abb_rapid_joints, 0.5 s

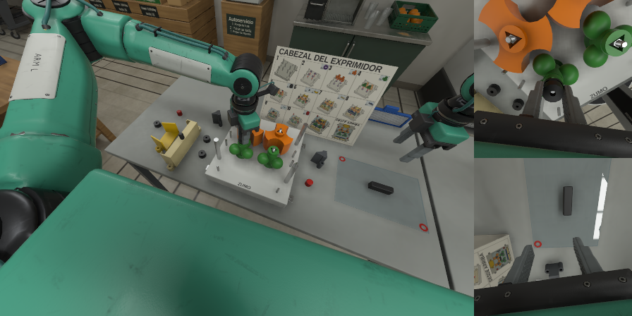R joints 112 62 -112 109 -81 85 -50, 542 -347 1000, -1 0 -100, -100 -9 0, 59. L joints 105 37 -105 122 96 -79 32, 463 114 970, 0 0 -100, -78 -63 0, 28. Torso joints 611. Base. Camera 122 21 1388, 51 17 -84, 32 -95 0
T_ROB_R: MoveAbsJ [112.2,61.7,-111.9,109.2,-80.8,84.7,-49.8], vmax, fine, tool0;
T_ROB_R: g_MoveTo 59.1;
T_ROB_L: MoveAbsJ [104.6,36.7,-104.8,121.9,96.4,-78.7,32.0], vmax, fine, tool0;
T_ROB_L: g_MoveTo 28.4;
Set_torso [611.0];
Set_base [0.0,0.0,0.0];

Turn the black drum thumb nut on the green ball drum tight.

T_ROB_R: MoveAbsJ [112.4,61.7,-111.8,109.1,-80.6,85.0,-49.8], vmax, fine, tool0;
T_ROB_L: MoveAbsJ [103.5,37.2,-103.0,121.7,96.6,-80.3,-29.2], vmax, fine, tool0;
T_ROB_L: g_MoveTo 0.7;
Set_torso [608.0];
Set_base [0.1,0.0,0.0];
